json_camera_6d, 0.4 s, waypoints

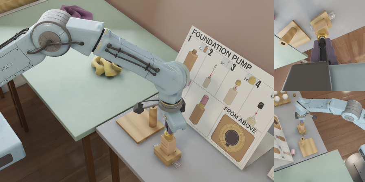R 96 103 1145, 1 72 69, 31 65 -69, 15. Camera 1001, -1 -73 -68
{"arm": {"position": [0.096, 0.103, 1.145], "rotation": [0.951, -0.224, 0.214, 0.309, 0.654, -0.690], "gripper": 0.015}}

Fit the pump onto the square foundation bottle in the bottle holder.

{"arm": {"position": [0.096, 0.106, 1.147], "rotation": [0.947, -0.238, 0.216, 0.320, 0.650, -0.689], "gripper": 0.025}}
